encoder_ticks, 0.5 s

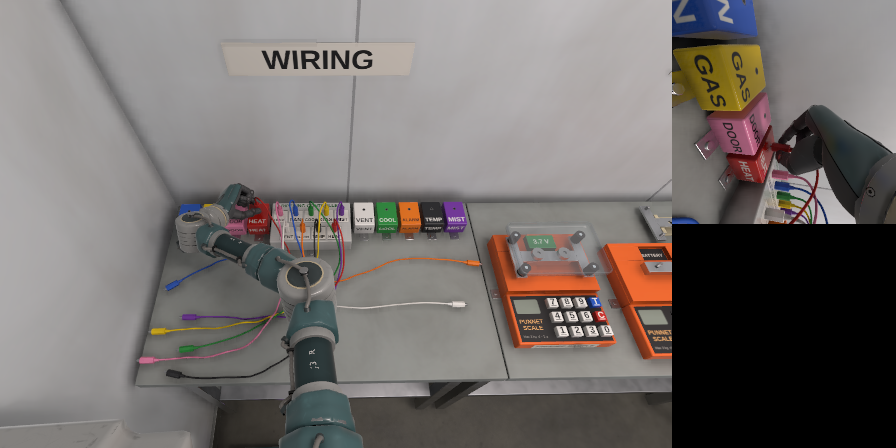R joints 71 -1 -95 55 12 -79 46, 716 17 67, 29 -68 -67, 96 26 15, 1, tips 12 36 124, 16 59 126, 6 45 63, -10 43 56, -22 41 51. Torso joints 688. Base. Camera 114 -176 910, 54 -2 -84, -2 -100 1
2859,2036,968,2670,2181,1154,2570,1,12,36,124,16,59,126,6,45,63,-10,43,56,-22,41,51,688,0,0,2048

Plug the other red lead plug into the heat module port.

2847,2045,960,2683,2161,1155,2600,1,19,67,108,22,26,109,6,45,63,-10,43,56,-21,41,52,687,0,0,2048
